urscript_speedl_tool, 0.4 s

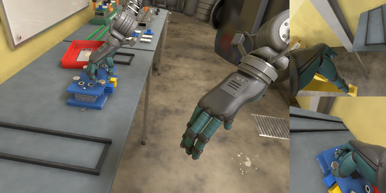R -145 433 757, 2 100 1, -91 2 -41, 36, tips 15 22 124, 24 72 125, 6 72 125, -10 40 66. L 146 304 325, 0 100 0, 85 0 53, 96, tips 15 12 123, 21 -106 124, 4 -106 125, -12 -107 122. Base. Camera 533, 3 56 83, 100 -5 0

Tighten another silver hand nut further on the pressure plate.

speedl(in_tool([-0.001, 0.000, -0.004, 0.01, -0.01, -1.48]), a=5) # right
rq_move(157) # right
set_thumb([0.000, 0.000, 0.000]) # right
set_index([0.000, 0.000, 0.000]) # right
set_middle([0.000, 0.000, 0.000]) # right
set_ring([0.000, 0.000, 0.000]) # right
speedl(in_tool([0.000, 0.000, 0.000, 0.00, 0.00, 0.00]), a=5) # left
rq_move(0) # left
set_thumb([0.000, 0.000, 0.000]) # left
set_index([0.000, 0.000, 0.000]) # left
set_middle([0.000, 0.000, 0.000]) # left
set_ring([0.000, 0.000, 0.000]) # left
set_base([0.000, 0.000, 0.000])
